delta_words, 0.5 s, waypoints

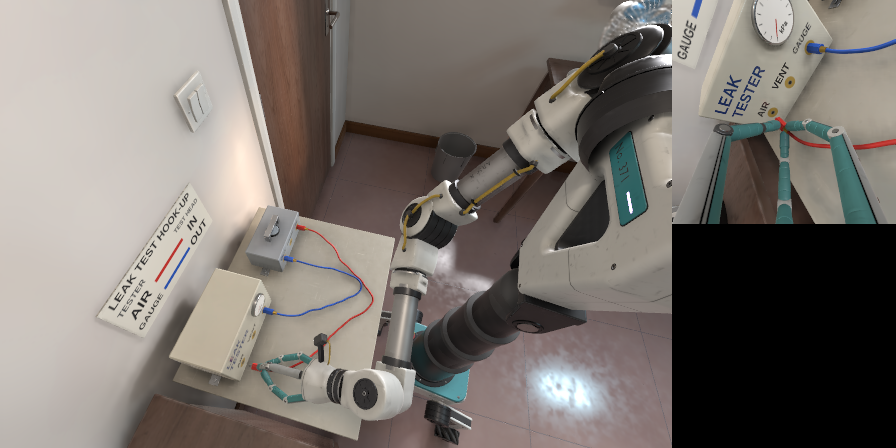R -156 779 102, -80 56 21, 54 83 -15, 8, tips 0 -13 199, 8 5 200, -8 6 200. Camera 828, 1 84 54, 100 -1 0

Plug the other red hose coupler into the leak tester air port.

R left 24 up 1 away 9 close 1t500500500i484498495m516498495
